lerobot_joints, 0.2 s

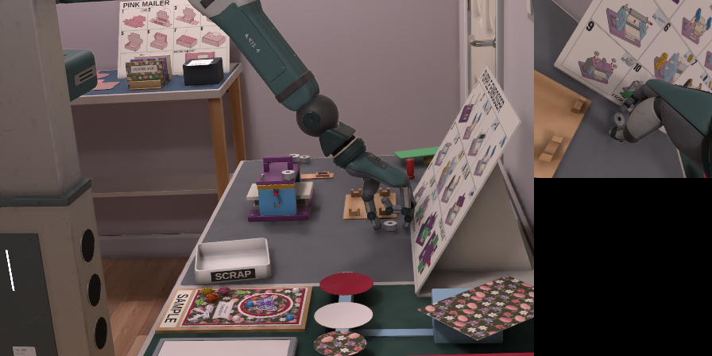R joints 99 76 68 -4 0, -30 -693 16, -1 -4 -100, -15 -99 4, 22, tips 15 21 125, 15 73 126, 6 43 75. Torso joints 755. Base. Camera -1553 -800 591, 93 20 -30, 19 -98 -8
{"j1.pos": 98.6, "j2.pos": 75.9, "j3.pos": 68.2, "j4.pos": -3.7, "j5.pos": 0.0, "grip.pos": 23, "thumb_x.pos": 14.7, "thumb_y.pos": 21.2, "thumb_z.pos": 124.5, "index_x.pos": 15.4, "index_y.pos": 72.6, "index_z.pos": 125.6, "middle_x.pos": 6.1, "middle_y.pos": 43.2, "middle_z.pos": 74.6, "t1.pos": 754.7, "forward.pos": 0.0, "left.pos": 0.0, "turn_left.pos": 0.0}

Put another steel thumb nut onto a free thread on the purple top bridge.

{"j1.pos": 98.7, "j2.pos": 76.0, "j3.pos": 68.1, "j4.pos": -3.6, "j5.pos": -0.1, "grip.pos": 21, "thumb_x.pos": 14.9, "thumb_y.pos": 24.1, "thumb_z.pos": 124.5, "index_x.pos": 15.3, "index_y.pos": 69.6, "index_z.pos": 125.6, "middle_x.pos": 6.1, "middle_y.pos": 43.1, "middle_z.pos": 74.6, "t1.pos": 754.7, "forward.pos": 0.0, "left.pos": 0.0, "turn_left.pos": 0.0}
